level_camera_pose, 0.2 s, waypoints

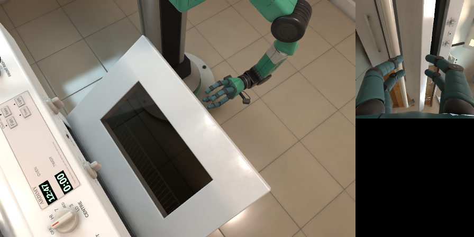R 144 901 455, -86 -7 -51, 6 -100 4, 45, tips 18 -31 147, 18 31 147, -18 31 147, -18 -30 147. Camera 1405, 2 92 38, 100 -2 0
R536725364414493449506400504045t500500500i500500500m500500500r500500500

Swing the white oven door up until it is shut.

R536731364414493449506400504046
